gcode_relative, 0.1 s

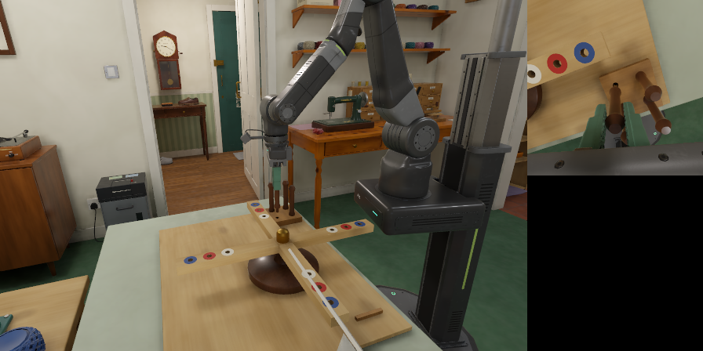R 468 17 143, 0 0 -100, -2 -100 0, 20. Base. Camera 569 852 470, -7 -94 -33, -100 8 -3

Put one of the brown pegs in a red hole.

G91 G1 X-1.4 Y15.3 Z14.1 A0.0 B0.0 C0.0 S0.0
